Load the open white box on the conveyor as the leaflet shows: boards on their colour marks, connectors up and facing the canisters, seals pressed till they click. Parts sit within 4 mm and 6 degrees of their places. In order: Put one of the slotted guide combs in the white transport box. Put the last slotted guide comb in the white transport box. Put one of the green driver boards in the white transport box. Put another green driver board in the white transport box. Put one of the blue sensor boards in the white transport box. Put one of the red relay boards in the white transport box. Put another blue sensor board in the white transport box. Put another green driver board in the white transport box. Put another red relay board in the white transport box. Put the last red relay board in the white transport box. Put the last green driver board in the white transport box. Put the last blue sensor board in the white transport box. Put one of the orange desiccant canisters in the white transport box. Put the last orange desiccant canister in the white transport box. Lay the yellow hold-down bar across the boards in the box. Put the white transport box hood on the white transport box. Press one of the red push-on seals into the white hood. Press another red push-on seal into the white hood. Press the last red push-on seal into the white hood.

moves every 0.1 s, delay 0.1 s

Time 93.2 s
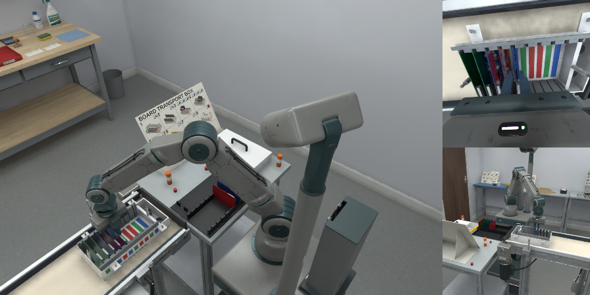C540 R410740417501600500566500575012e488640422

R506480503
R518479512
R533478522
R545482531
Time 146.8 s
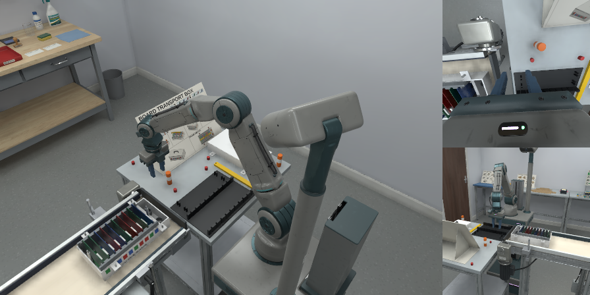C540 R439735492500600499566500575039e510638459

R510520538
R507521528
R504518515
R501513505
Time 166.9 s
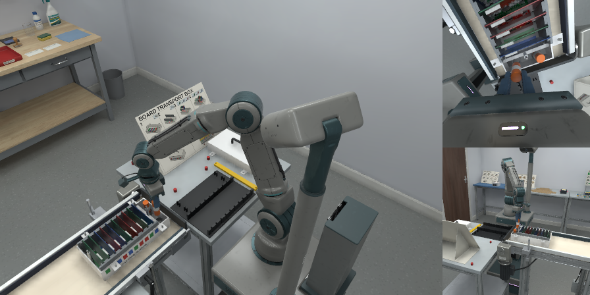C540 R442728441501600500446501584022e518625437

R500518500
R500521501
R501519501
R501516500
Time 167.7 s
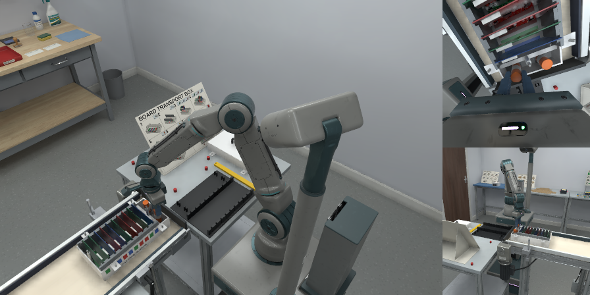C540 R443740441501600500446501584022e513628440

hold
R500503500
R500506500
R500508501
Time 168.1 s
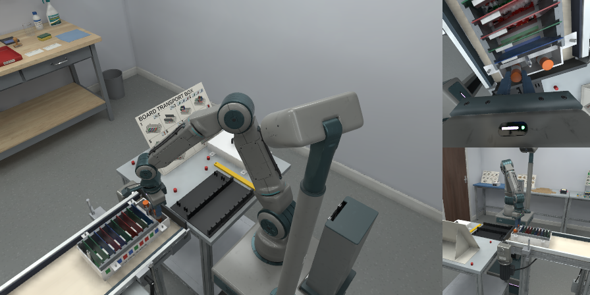C540 R443741441501600500446501584022e513629440

R500507501
hold
R500501500500500500510
hold
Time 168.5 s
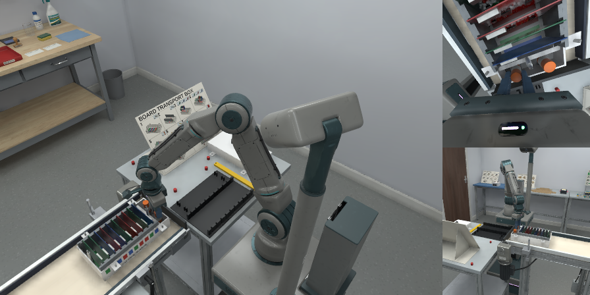C540 R443743441501600499446501584024e511630441

hold
hold
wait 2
R500491500
R500482500
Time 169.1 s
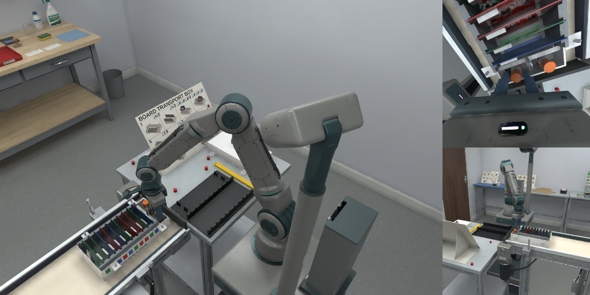C540 R443743441501600499445501584032e512629441

R501478501
R504479502500501500500
R512474510500505500500
R523469518500510500503
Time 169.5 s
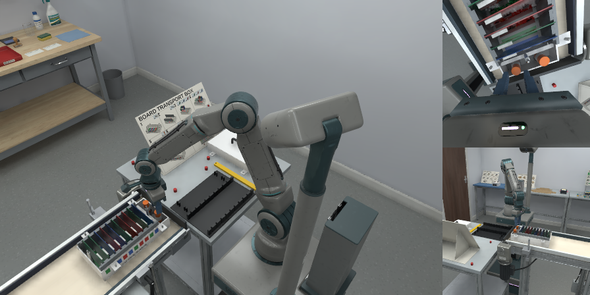C540 R444733442501600500447501585032e519625437

R536475528500516500500
R545486536500520500503
R549496541500522500500
R551501541500522500500
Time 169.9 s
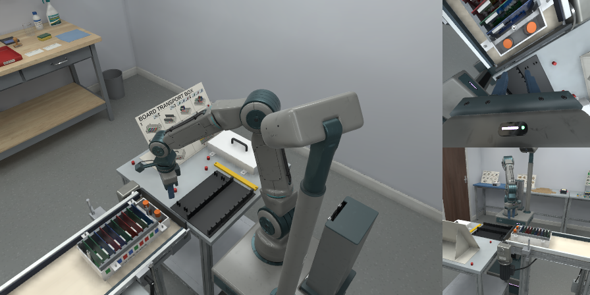C540 R460724455500600500470500595036e533620429

R550505541500522499500
R550506541500523499504
R550507541500523500500
R550507540501522500500
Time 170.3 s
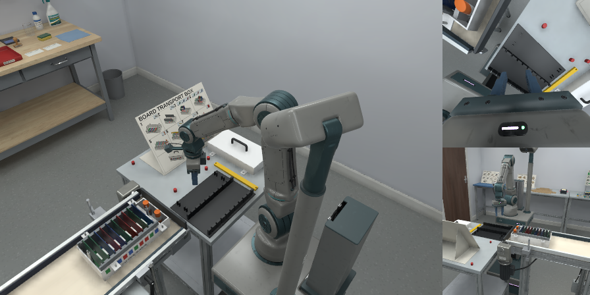C540 R480726471500600499500501600040e539619426

R550506540501522499500
R550506541500522499503
R549508540500521500500
R547509539501521500500
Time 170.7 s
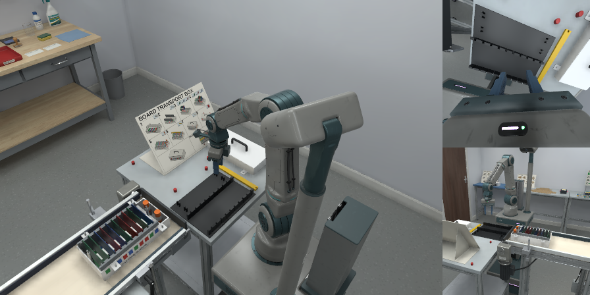C540 R502729488500600499533501594043e542619428

R543510536501520499500
R539512532500518499500
R532516526500514499500
R524519519501510500503
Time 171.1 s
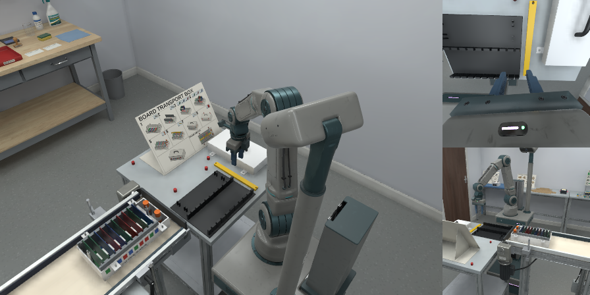C540 R521733503500600499560501580043e543621437

R512517510501505500500
R504513503
R500507500
hold
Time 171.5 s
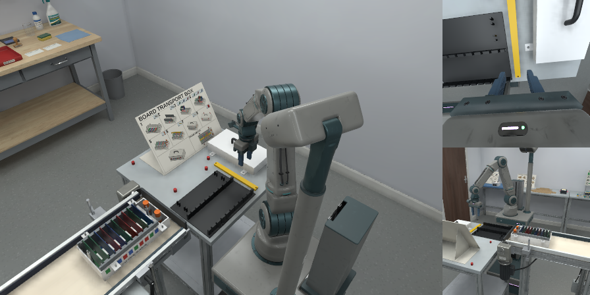C540 R528741508500600500567500574046e543623445

R500500500
hold
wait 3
R494507506
R488516513
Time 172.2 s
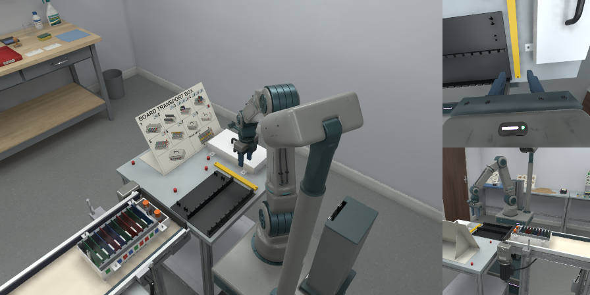C540 R528741508500600500567500574046e543623445

R483523519e494513532
R481526522
R482528521
R483529519
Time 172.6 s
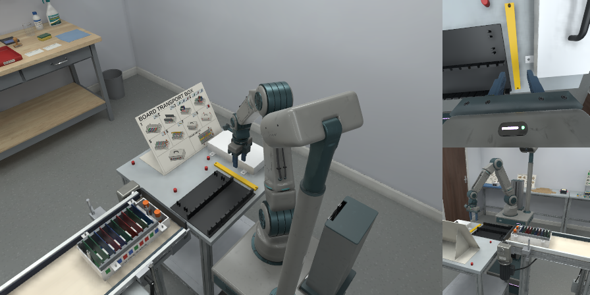C540 R522750516500600500567500574046e540628457

R489529513
R494528507
R498523502
R499517500
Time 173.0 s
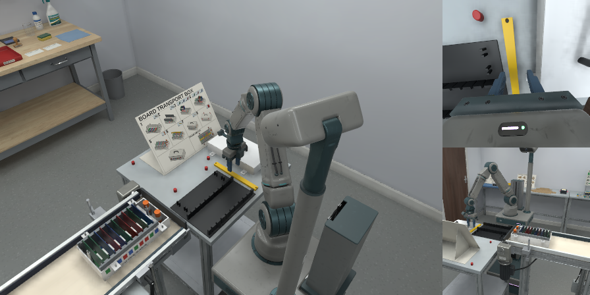C540 R516763522500600500567500574046e536636469

R500513500
R501511500
R500506500
R500502500
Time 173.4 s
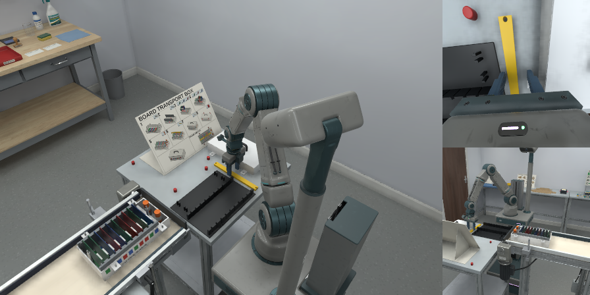C540 R516770522500600500567500574046e534639474

hold
R500500500500500500480
hold
hold
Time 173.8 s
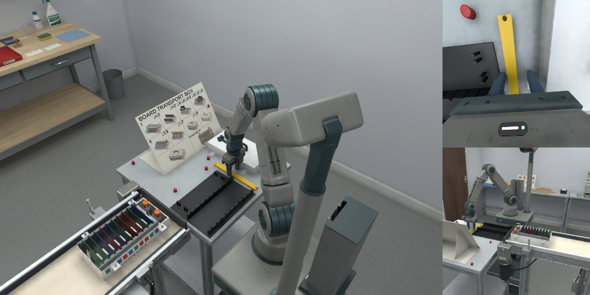C540 R516770522500600500567500574039e534639474

hold
hold
R500503500
R500505500500500500474
R500504500
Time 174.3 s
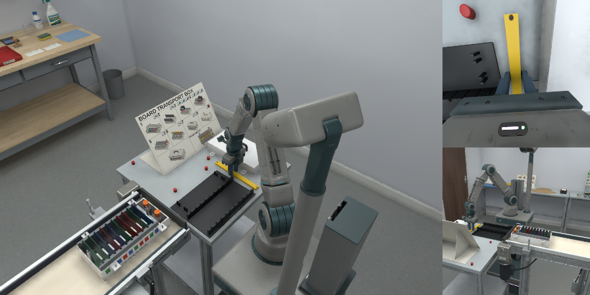C540 R516771522500600500567500574026e534640474

hold
hold
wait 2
R500494500
R500486499
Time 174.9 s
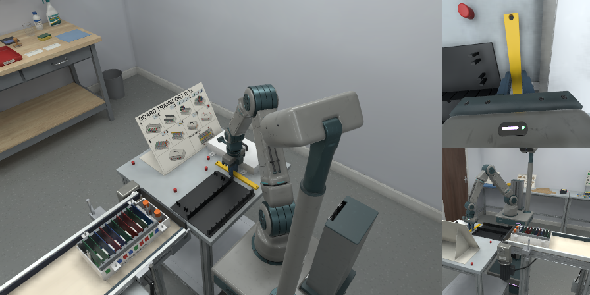C540 R516771522500600500567500574022e534640475

R498477497500499500500
R494471493500497500500
R483464484500493500500
R473461473500488500500
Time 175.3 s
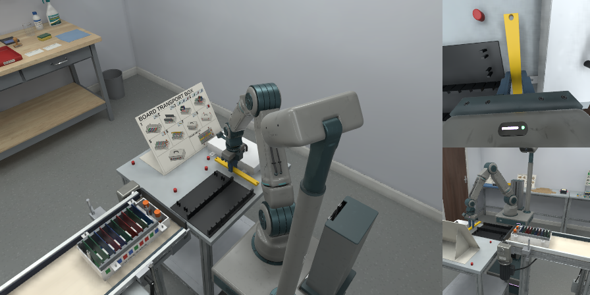C540 R515762521500600500565500576022e535635468

R464465463500485499500
R459472458499483500500
R457479456499481500500
R456483455499481500500
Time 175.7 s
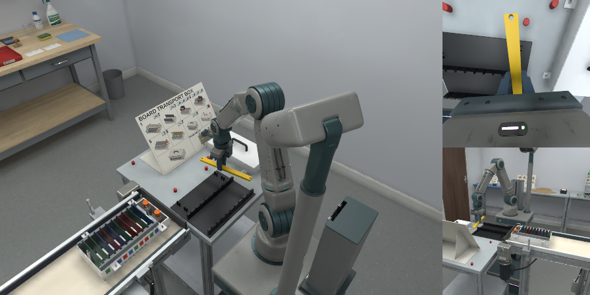C540 R500747506500600500548500588022e534627453

R455485455500481500500
R455486454500481500500
R455486454499480500500
R455485454499480500500
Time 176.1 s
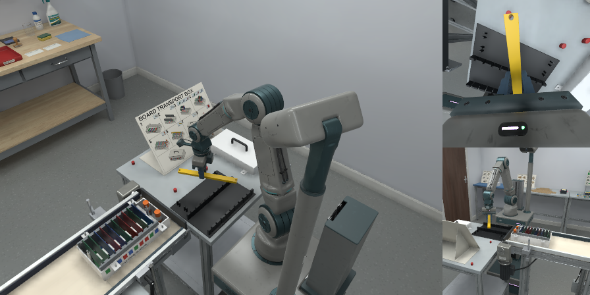C540 R481740487500600501520499598022e531624443

R455485455500481500500
R455485455500481500500
R455486454499481500500
R455486454499481500500
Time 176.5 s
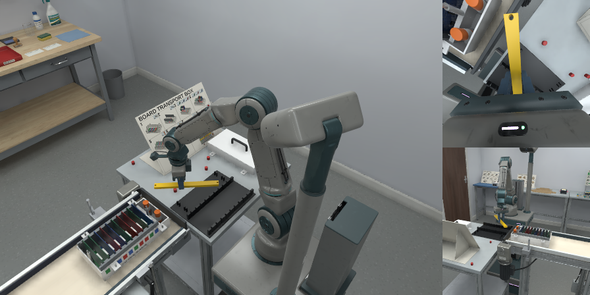C540 R461734467501600501490499600022e526623438

R455485455499481501500
R456485455500481501500
R456486455500481500500
R456486455500481500500
